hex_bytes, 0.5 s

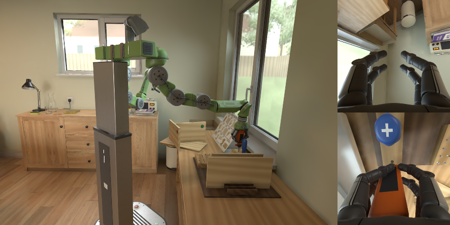R 504 467 1300, -1 100 10, -100 -1 -1, 6, tips 20 -5 140, 18 17 143, -18 22 145, -18 -29 145. L -67 180 1927, 42 64 64, -83 0 55, 30, tips 18 23 146, 18 -23 147, -18 -23 147, -18 23 147. Base. Camera 1362, 0 20 98, 100 -1 0

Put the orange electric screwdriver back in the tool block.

80E8078B2800800800FFF800800800800800800800800800800800800800800800800800800C28800800800800800800800800800800800800800800800
